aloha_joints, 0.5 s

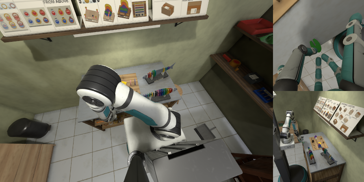R joints -64 41 129 -86 17 -32, 302 329 41, 32 -1 -95, -95 0 -32, 18, tips 0 -18 145, 109 -36 133, 10 13 145, -10 13 145, -111 -36 131. Torso joints 766. Base. Head -14 59. Camera 7 173 896, 50 -13 -86, -24 -97 0
[-1.114, 0.719, 2.258, -1.494, 0.293, -0.561, 0.11, 0.000, -0.018, 0.145, 0.109, -0.036, 0.133, 0.010, 0.013, 0.145, -0.010, 0.013, 0.145, -0.111, -0.036, 0.131, 0.766, 0.000, 0.000, 0.000, -0.243, 1.032]

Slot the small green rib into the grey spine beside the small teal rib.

[-1.364, 0.834, 2.288, -1.756, 0.657, -0.031, 0.14, 0.000, -0.020, 0.146, 0.113, -0.037, 0.130, 0.012, 0.015, 0.147, -0.011, 0.016, 0.146, -0.113, -0.037, 0.128, 0.766, 0.000, 0.000, 0.000, -0.243, 1.032]
